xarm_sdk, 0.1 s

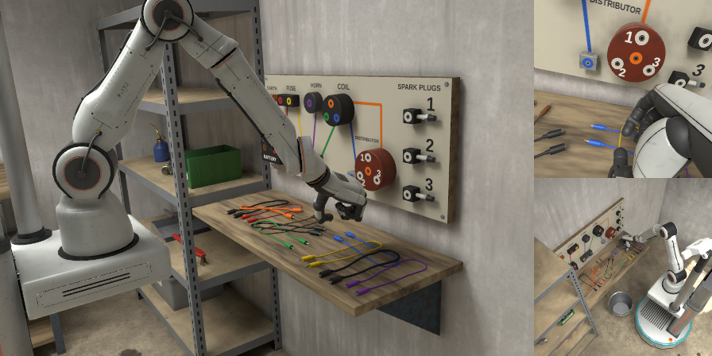R 673 -74 849, 14 35 -92, 97 -24 5, 10, tips 24 44 155, 25 89 156, 9 61 105, -14 57 94, -31 55 85. Base. Camera -118 -1049 1315, 49 83 -26, 85 -52 -7
arm.set_servo_cartesian([672.9, -74.2, 849.0, 176.6, -22.1, 77.2])
arm.set_gripper_position(61)
arm.move_thumb(24.3, 44.2, 154.8)
arm.move_index(25.1, 89.1, 156.2)
arm.move_middle(8.8, 61.4, 105.4)
arm.move_ring(-13.9, 56.8, 94.1)
arm.move_little(-30.5, 55.2, 84.9)
base.move(0.0, 0.0, 0.0)

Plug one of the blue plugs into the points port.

arm.set_servo_cartesian([695.9, -58.4, 812.1, 175.7, -23.9, 76.1])
arm.set_gripper_position(62)
arm.move_thumb(24.2, 44.1, 154.8)
arm.move_index(24.8, 88.7, 156.5)
arm.move_middle(8.8, 61.5, 105.8)
arm.move_ring(-14.0, 56.9, 93.7)
arm.move_little(-30.1, 55.5, 84.5)
base.move(0.2, 0.1, 0.0)
